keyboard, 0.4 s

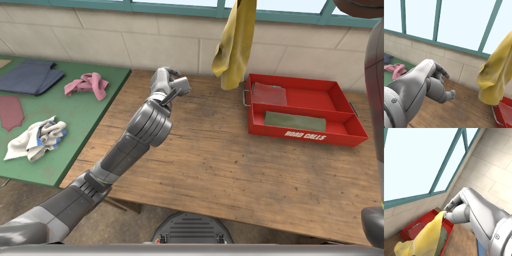R 133 92 500, 50 80 33, 81 -57 16, 0, tips 14 38 125, 17 53 126, 6 43 71, -10 40 63, -21 39 57. L -29 316 400, 54 53 65, 55 36 -75, 23, tips 15 -20 124, 15 -74 125, 7 -43 74, -10 -41 66, -21 -39 59. Base. Head 0 52. Camera 1370, 0 81 58, 100 0 0

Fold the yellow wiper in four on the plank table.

R> d9 r6 s1 i2 e4 j1 L> d23 s1 i1 q6 l1 thumb 0 2 0
